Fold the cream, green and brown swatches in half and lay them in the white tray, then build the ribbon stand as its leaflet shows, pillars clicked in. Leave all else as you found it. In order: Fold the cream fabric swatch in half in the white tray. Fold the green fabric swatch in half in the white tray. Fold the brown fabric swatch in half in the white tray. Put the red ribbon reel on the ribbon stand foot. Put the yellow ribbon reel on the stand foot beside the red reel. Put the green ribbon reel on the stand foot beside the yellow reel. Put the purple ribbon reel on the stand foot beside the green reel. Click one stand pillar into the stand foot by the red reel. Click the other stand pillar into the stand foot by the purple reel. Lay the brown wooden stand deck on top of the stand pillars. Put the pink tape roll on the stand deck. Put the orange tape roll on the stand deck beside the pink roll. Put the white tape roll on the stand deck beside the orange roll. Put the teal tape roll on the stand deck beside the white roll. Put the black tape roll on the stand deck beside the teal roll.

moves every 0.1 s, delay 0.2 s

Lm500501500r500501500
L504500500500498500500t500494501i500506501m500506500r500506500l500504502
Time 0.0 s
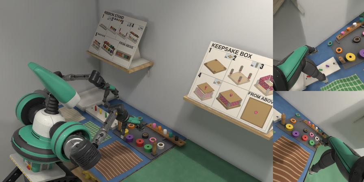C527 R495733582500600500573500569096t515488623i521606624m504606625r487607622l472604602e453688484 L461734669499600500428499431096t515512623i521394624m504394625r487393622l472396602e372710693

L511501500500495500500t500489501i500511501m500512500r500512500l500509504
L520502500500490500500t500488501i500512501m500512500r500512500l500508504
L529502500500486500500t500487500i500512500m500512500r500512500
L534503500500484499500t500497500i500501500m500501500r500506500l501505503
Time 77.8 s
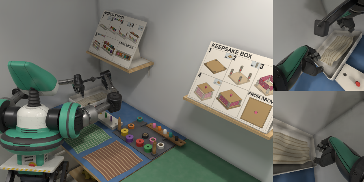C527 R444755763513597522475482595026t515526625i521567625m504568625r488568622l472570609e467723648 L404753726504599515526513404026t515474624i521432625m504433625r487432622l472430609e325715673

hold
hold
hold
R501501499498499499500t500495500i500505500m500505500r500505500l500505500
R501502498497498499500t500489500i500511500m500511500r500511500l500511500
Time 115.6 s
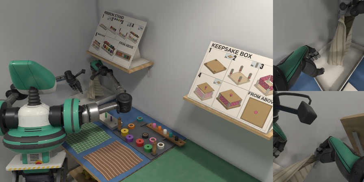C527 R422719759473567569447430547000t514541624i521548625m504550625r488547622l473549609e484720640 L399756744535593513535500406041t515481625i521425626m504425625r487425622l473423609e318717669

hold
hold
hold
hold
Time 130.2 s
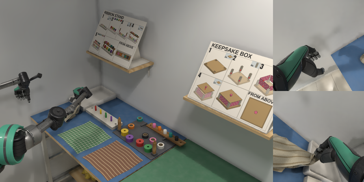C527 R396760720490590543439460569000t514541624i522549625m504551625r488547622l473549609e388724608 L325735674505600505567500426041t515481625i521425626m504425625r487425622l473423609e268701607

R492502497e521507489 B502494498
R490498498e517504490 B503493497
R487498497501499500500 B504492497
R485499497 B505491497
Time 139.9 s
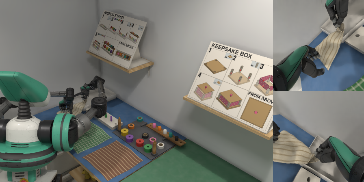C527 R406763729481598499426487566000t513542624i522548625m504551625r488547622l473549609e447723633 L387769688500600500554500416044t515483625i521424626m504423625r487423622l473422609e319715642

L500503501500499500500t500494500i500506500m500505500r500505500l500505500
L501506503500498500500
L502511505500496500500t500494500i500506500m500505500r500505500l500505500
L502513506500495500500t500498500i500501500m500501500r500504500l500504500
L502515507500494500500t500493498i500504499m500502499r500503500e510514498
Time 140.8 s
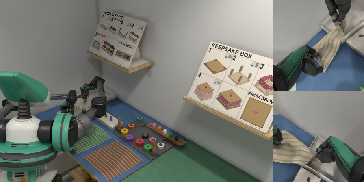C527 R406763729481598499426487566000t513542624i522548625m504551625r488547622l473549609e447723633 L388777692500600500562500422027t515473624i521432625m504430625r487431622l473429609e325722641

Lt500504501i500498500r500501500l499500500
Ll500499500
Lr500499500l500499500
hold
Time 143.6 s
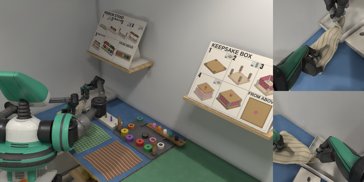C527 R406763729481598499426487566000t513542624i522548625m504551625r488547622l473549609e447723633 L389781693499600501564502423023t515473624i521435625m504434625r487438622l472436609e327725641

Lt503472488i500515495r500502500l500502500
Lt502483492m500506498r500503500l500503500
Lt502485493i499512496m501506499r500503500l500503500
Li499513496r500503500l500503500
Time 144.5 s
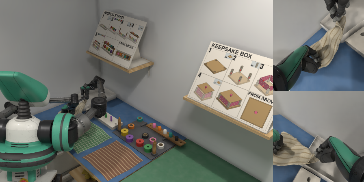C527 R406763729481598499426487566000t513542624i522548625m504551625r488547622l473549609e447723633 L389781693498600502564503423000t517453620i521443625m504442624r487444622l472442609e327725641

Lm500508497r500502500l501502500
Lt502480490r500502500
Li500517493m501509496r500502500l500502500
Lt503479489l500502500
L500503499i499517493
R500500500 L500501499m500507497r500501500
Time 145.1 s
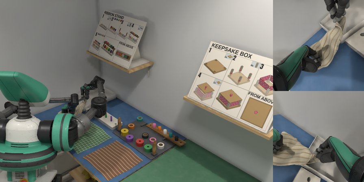C527 R406763729481598499426487566000t513542624i522548625m504551625r488547622l473549609e447723633 L389781693498600502564503423000t517453621i522444625m504443624r487447622l472445609e327725641

L500499499l500501500
L499495500m501507498
L499491500t504483491i499516493
L499488500
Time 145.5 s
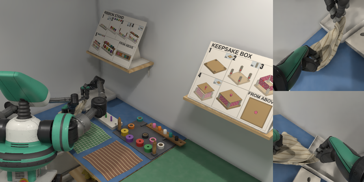C527 R406764729481598499426487566000t513542624i522548625m504551625r488547622l473549609e447723633 L389781693498600502564503423000t515449619i521445625m503446623r487448622l472447609e327724641

L499488499m500507497r500501500
L499487500t504482490i499517493l500501500
L498487500
L498489500m501507497r500501500
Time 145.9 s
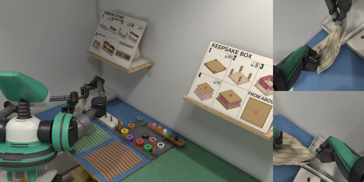C527 R406763729481598499426487566000t513542624i522548625m504551625r488547622l473549609e447723633 L388777693498600502564502423000t515449619i521445625m504446624r487449622l472447609e326722641

L499492500t504481490l500501500
L500495500m501508497r500501500
L500497500i495512494
Lr500501500
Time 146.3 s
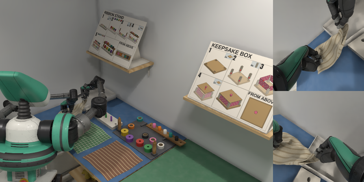C527 R406763729481598499426487566000t513542624i522548625m504551625r488547622l473549609e447723633 L388773693498600502564502423000t515449620i525449624m504446624r487450622l472448609e325721641

Lt504481489i496513494
Li498515493
hold
Ll500501500
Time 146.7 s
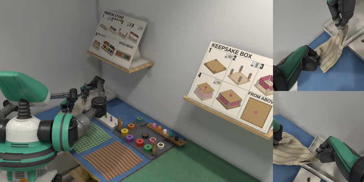C527 R406763729481598499426487566000t513542624i522548625m504551625r488547622l473549609e447723633 L388772693498600502564502423000t513448620i521447625m504448624r487451622l472449609e325721641

L500500499t507483491i503516493m500506497r500499500l500499500
L499500495t505500499i503505497m500495500r499489501l499491502
L498500493t502526505i501488501m500482502r499478501l498480502
Lt502532505i501476501m500478501r500474501l500473500
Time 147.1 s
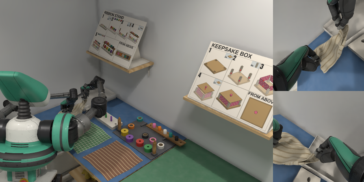C527 R406763729481598499426487566000t513542624i522548625m504551625r488547622l473549609e447723633 L388772693498600502564502423000t513449620i521447625m503447624r487450622l472448609e325721641

Lt502531505i500481501m500484500r501484499l501480499
Lt500519501i500485500m500488500r501491499l502491499
Lr501494499l501495499
Lt500505500
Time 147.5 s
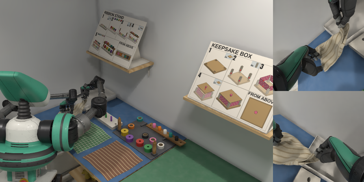C527 R406763729481598499426487566000t513542624i522548625m504551625r488547622l473549609e447723633 L387772692498600502564502423037t515479625i522426626m504426625r487425622l472421610e324721642

hold
hold
hold
hold
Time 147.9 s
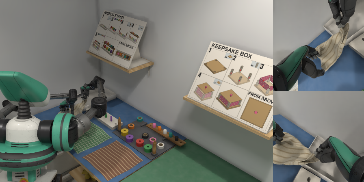C527 R406763729481598499426487566000t513542624i522548625m504551625r488547622l473549609e447723633 L387772692498600502564502423050t515486625i521421626m504421626r488420622l472418609e324721642

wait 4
B501499500
B507496500
B514492501
B521489501
B525487501
B525486500
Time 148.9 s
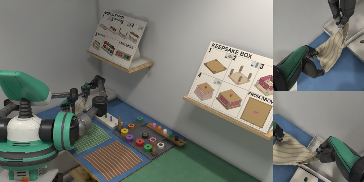C527 R409763734481598499426487566000t513542624i522548625m504551625r488547622l473549609e450723638 L390772696498600502564502423050t515486625i521421626m504421626r488420622l472418609e327721646

B521488501
B513493500
hold
hold
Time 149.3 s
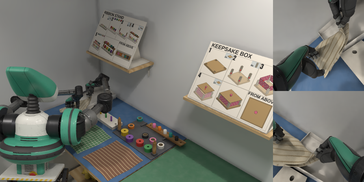C527 R414764743481598498426487566000t513542624i522548625m504551625r488547622l473549609e454723647 L395773705498600501564502424050t515486625i521421626m504421626r488420622l472418609e332721654

hold
hold
hold
R500500500
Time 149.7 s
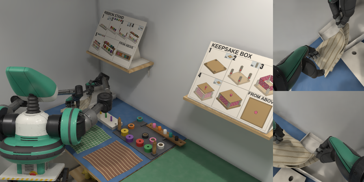C527 R413763742481598499426487566000t513542624i522548625m504551625r488547622l473549609e454723647 L395772705498600502564502423050t515486625i521421626m504421626r488420622l472418609e332721655

hold
Lt500497500i500502500m500502500r500502500l500501500
R500499500 L499501498501498500500t500496500r500505500l500505500
L499505497501497501500t501488498i500505499m500503499
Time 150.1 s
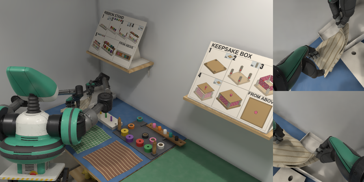C527 R413763742481598499426487566000t513542624i522548625m504551625r488547622l473549609e454723647 L395772705498600502564502423049t515485625i521421626m504421626r488420622l472418609e332721655

L498509495502494502500t500499500i500501500m500501500l500502500
L497512493502492502500t500492498i500505499m500504499l500501500
L497511493502492502500t500504500i501500500m500502500
L498509495502494502500t500503500
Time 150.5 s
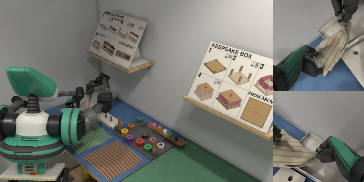C527 R414763742481598499426487566000t513542624i522548625m504551625r488547622l473549609e454723647 L394776703496600504570506429039t515479624i521425625m504424625r488424622l472422609e333723654

L499505497501496501500
Lt500502501
hold
Li499500500
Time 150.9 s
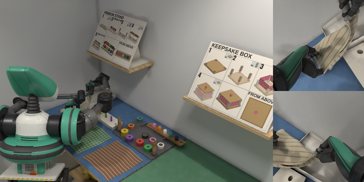C527 R414763742481598499426487566000t513542624i522548625m504551625r488547622l473549609e454723647 L393778702494600505574508433041t515481624i522425625m504425625r488425622l472423609e335724654

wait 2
L500501500
L500502500
L500504500
L500506500
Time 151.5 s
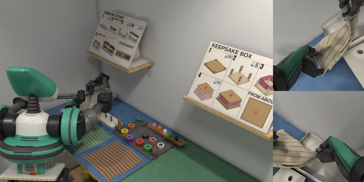C527 R413763742481598499426487566000t513542624i522548625m504551625r488547622l473549609e454723647 L393779702494600505574508433041t515481625i521425625m504425625r488425622l472423609e335725654

L500507499
L500506499
L500505500
L499506500
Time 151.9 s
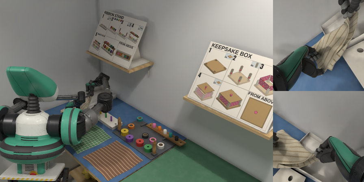C527 R413763742481598499426487566000t513542624i522548625m504551625r488547622l473549609e454723647 L393781702495600505574508433041t515481624i521425625m504425625r488425622l472423609e335726654

hold
hold
L499504500t500498500i500502500m500502500r500503500l500502500
Lt500492500i500507500m500508500r500509500l500508500
L500503500t500489500i500511500m500512500r500512500l500511500
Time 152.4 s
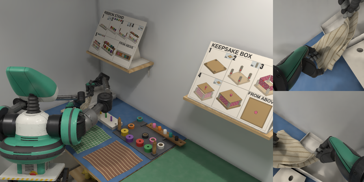C527 R413763742481598499426487566000t513542624i522548625m504551625r488547622l473549609e454723647 L393781702495600505574507433040t515481624i521425625m504425625r488425622l472423609e335726654

Lt500489500i500511500r500506500l500510500
Lt501487497i500505499m500502499r500504500l500504500
L497504502t503472492i500510497m501505498r500504500l500504500
Lt504463486i500515495m501508497r500505500l500504500
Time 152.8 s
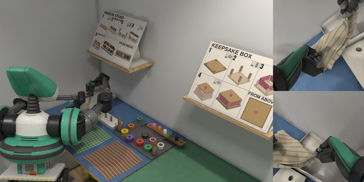C527 R414763742481598499426487566000t513542624i522548625m504551625r488547622l473549609e454723647 L394781701495600505574507433025t515477625i521436625m504437625r488435622l472434610e335726654

Lt503472488
Lt502485494m500506499r500504500l501503500
Lt501491496i499509497m500503500r500504500l501503500
Lt500495498i499507498m500502500l500504500
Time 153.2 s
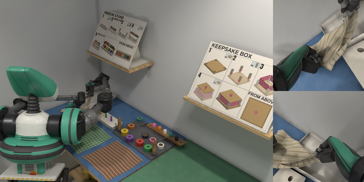C527 R413763742481598499426487566000t513542624i522548625m504551625r488547622l473549609e454723647 L393782702495600505574507433000t517454619i521441623m505443623r488440622l472438610e335726654

Lt500499500i499506499m500501500r500503500
Lt499503502i500504500m500500501l500502500
Lt500495499i500508498m500502500r500502500l500502500
Lt502483492i499514495m500505498r500502500
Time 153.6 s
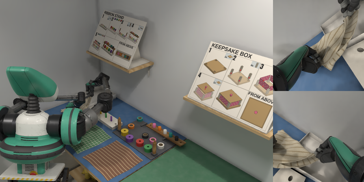C527 R413763742481598499426487566000t513542624i522548625m504551625r488547622l473549609e454723647 L393781702494600505574508433000t516456621i521442625m504444624r488444622l472442610e335726654

L500502499t503479489i499516493m500507497l500502500
Lr500502500
hold
Lt502480490i499517494l500501500
Lm501506498
Lt502479489r500501500l500501500
L501502500t502478489i497518493r500502500l500502500
Lm500506498
Lm500506497
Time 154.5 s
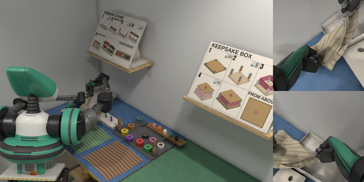C527 R413763742481598499426487566000t513542624i522548625m504551625r488547622l473549609e454723647 L393781702494600505574508433000t518454621i523442625m505447624r488448622l472446610e335726654

Li498519492m500507497
Lt502477488r500501500l500501500
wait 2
L500501499
L500499499i500520492
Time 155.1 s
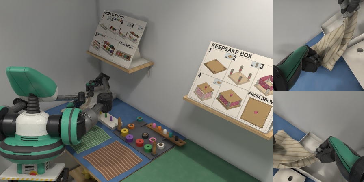C527 R413763742481598499426487566000t513542624i522548625m504551625r488547622l473549609e454723647 L393781702494600506574508433000t516454621i520442625m504447624r488450622l472448610e335726654

L500496499
L500494500
L500492500m501507497r500501500
L500491500t502477487l500501500
L500491500
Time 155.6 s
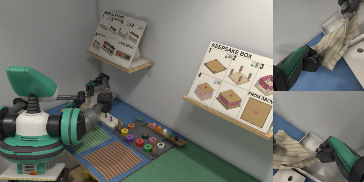C527 R413763742481598499426487566000t513542624i522548625m504551625r488547622l473549609e454723647 L393780702494600505574508433000t518454621i523442626m504449623r488450622l472448610e335725654

L499492500
L499493500
L500495500
Lt501476487i496520492
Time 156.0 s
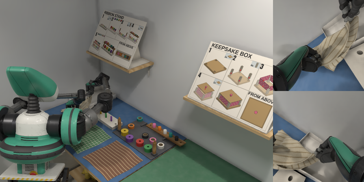C527 R414763742481598499426487566000t513542624i522548625m504551625r488547622l473549609e454723647 L393777702494600505574508433000t518454621i524442626m505450624r488451622l472449610e335724654

hold
hold
Li499521491m500506497
hold
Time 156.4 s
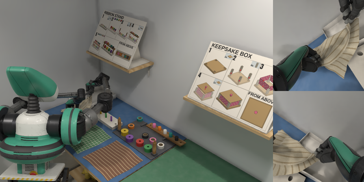C527 R414763742481598499426487566000t513542624i522548625m504551625r488547622l473549609e454723647 L393776702494600505574508433000t516454621i520442626m504450624r488451622l472449610e335724654

R500498499 L499498500500501500500r500501500
R500495499501500501500 L498495500501502499500l501501500e494494502
R501490499502500501500 L497492500502504498500
R501486498503500501500 L497489500502506496500
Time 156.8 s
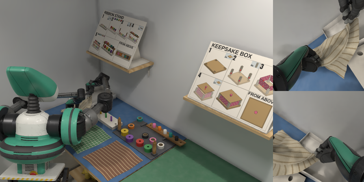C527 R414763742481598499426486566000t513542624i522548625m504551625r488547622l473549609e455723646 L393775702495600505573507432000t516453621i518442626m504450623r488451622l472449610e334723654

R501484498503501502500 L496487500502508495500
R501484498503501502500 L496486501502508495500
R502484499503500502500 L496486501502508496500
R501484499503500502500 L496486501502508496500
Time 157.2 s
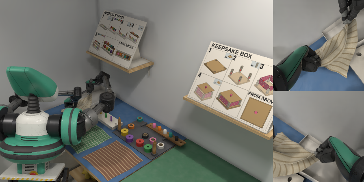C527 R414757742479598503427482566000t513542624i522548625m504551625r488547622l473549609e458722644 L392770703502600509567505426000t515453621i518442626m504450623r488452622l473450610e326720656

R502484498503501502500 L495485500503507496500
R502484497505502502500 L496484499503506496500
R502485496506503502500 L496482499504504497500
R503485495507503502500 L496480499504503498500e489488500
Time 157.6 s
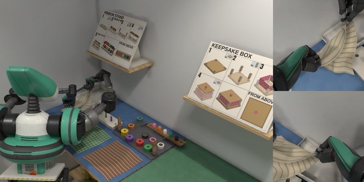C527 R414751741477597508428477565000t513542624i522548625m504551625r488547622l473549609e462720642 L390764703508599512559505420000t515453621i518442626m504450624r488452622l473450610e318718657

R503485495508504502500 L497479499504502498500
R503485495508504502500e518495486 L497479498504502499500
R502485495508504502500 L497479498505502499500
R502484495508504502500 L496478499505502498500
